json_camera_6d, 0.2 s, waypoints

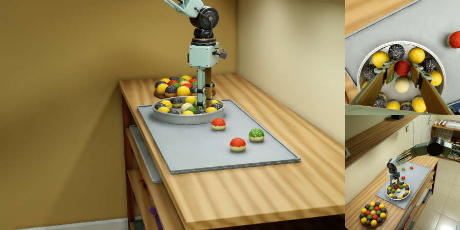R 122 -34 2205, 2 96 28, -37 27 -89, 52. Base. Camera 630, -2 -96 -28
{"arm": {"position": [0.122, -0.034, 2.205], "rotation": [0.930, 0.084, -0.358, -0.368, 0.265, -0.891], "gripper": 0.052}, "base": [0.000, 0.000, 0.000]}

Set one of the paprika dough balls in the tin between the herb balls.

{"arm": {"position": [0.123, -0.060, 2.195], "rotation": [0.923, 0.088, -0.374, -0.384, 0.264, -0.885], "gripper": 0.052}, "base": [0.000, 0.000, 0.000]}
